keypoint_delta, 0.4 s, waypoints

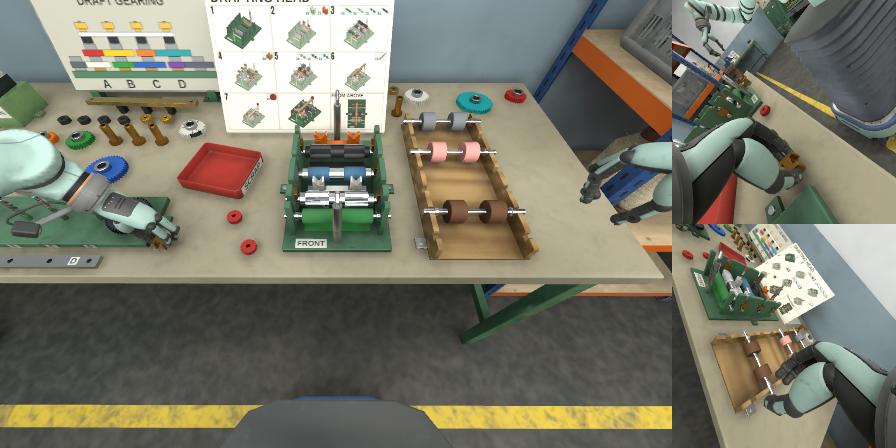R 343 270 212, 0 100 0, -42 0 91, 25, tips 12 20 105, 18 58 106, 3 58 105. L -333 439 262, 0 100 0, -100 0 7, 17, tips 13 -23 104, 17 -52 105, 3 -53 105. Base. Head 0 42. Camera 461, 0 83 56, 100 0 0

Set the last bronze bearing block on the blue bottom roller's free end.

R500500500502500496498500504t500500500i500500500m500501500 L502427501514500499485500502t501491498i500507498m500503499 E500499
